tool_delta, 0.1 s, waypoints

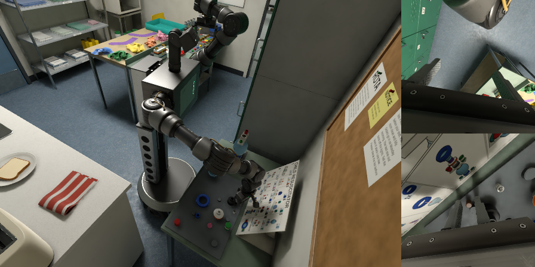R 323 1036 537, 0 100 0, -82 0 -57, 26. L 68 446 1335, 0 99 16, -97 -4 24, 110. Base. Camera 1807, 6 69 72, 100 -9 0

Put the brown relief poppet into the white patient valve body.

R500500500500500500483 L500500500499499502500 B500500500
